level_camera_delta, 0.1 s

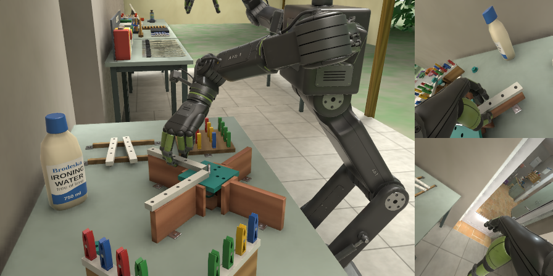R -17 81 1537, 0 100 0, -100 0 -8, 96, tips 15 -12 123, 21 106 124, 4 106 125, -13 107 122, -28 104 102. L -69 375 803, -3 100 0, 60 2 80, 27, tips 15 -26 124, 24 -68 125, 6 -67 125, -10 -41 58, -22 -41 52. Base. Camera 464, 0 38 93, 100 0 0

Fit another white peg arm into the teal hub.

R500500500t500500500 L500495500500500500499t500500500i500500500m500500500r500502504l501501505 B500500500
